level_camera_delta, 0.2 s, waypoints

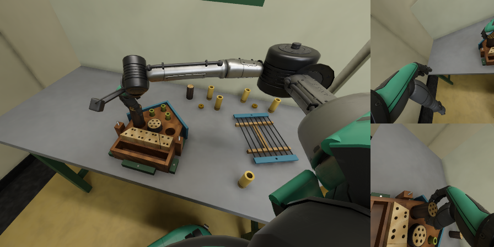R -162 363 392, 12 98 17, -71 -4 71, 36, tips 15 22 124, 24 73 125, 6 73 126, -10 42 56, -22 42 51. L -464 107 89, 0 100 0, 32 0 -95, 96, tips 15 12 123, 21 -106 124, 4 -106 125, -13 -107 122, -28 -104 102. Base. Head -28 43. Camera 504, 3 74 67, 100 -4 0

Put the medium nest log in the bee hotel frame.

R499504499501500498486t501516496i499491498m500491498r500500500l501499500 L500500500 B500500500
